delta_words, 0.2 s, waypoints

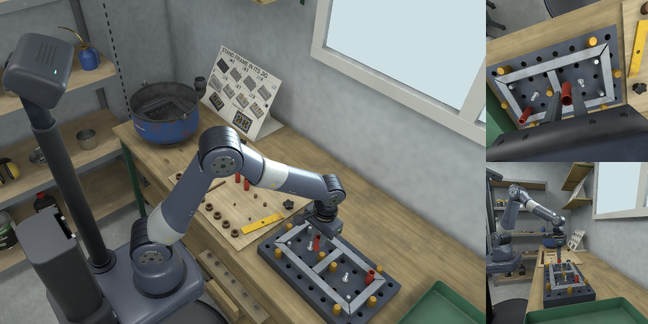R 236 1004 723, -1 100 0, -64 -1 77, 20. Base. Camera 1169, 0 68 73, 100 -1 0

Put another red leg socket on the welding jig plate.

R right 29 down 1 near 47 tipaway 0 close 20 B500500500
